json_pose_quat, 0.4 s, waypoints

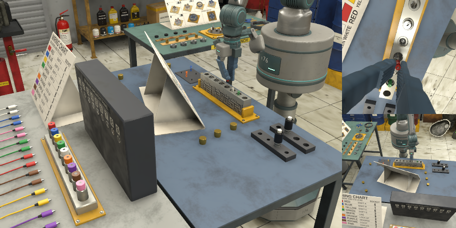R 511 155 126, -2 0 -100, -100 0 2, 8. Base. Camera 1344 1219 726, -40 -77 -50, -88 48 -2
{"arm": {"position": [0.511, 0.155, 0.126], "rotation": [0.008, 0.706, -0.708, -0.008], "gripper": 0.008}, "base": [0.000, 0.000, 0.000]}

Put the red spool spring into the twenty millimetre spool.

{"arm": {"position": [0.512, 0.153, 0.125], "rotation": [0.002, 0.708, -0.706, -0.007], "gripper": 0.000}, "base": [0.000, 0.001, 0.000]}
